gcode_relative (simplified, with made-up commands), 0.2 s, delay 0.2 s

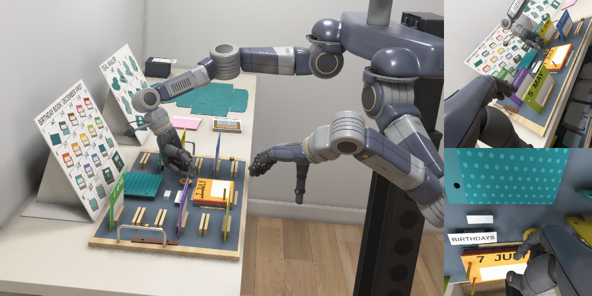R 498 -75 77, -67 65 -36, 3 -46 -88, 10, tips 15 30 124, 15 65 125, 7 43 69, -10 40 62, -22 40 57. L 374 327 206, 14 -22 -97, -54 80 -26, 96, tips 15 12 123, 21 -106 124, 4 -106 125, -13 -107 122, -28 -104 102. Base. Camera 835 1600 763, -23 -91 -34, -97 22 7

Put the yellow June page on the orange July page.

T1 G91 G1 X3.3 Y-5.5 Z19.1 A-1.1 B-7.1 C3.6 S8.9
T1 M100 (middle) 0.1 0.0 1.6
T1 M100 (ring) 0.1 -0.1 1.3
T1 M100 (little) -0.4 0.1 1.1
T2 G91 G1 X0.1 Y0.4 Z-0.2
